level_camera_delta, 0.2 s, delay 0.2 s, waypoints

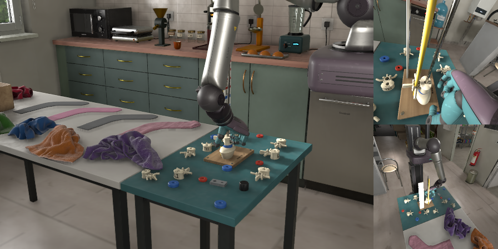R 130 494 1265, -14 95 29, 90 0 44, 27, tips 16 18 107, 16 76 108, 6 44 74, -10 40 66, -21 39 60. Base. Camera 561, 0 32 95, 100 1 0

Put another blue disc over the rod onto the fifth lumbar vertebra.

R484532460505532501501t500500500i500500500m500500500r500500500l500500500 B500500500
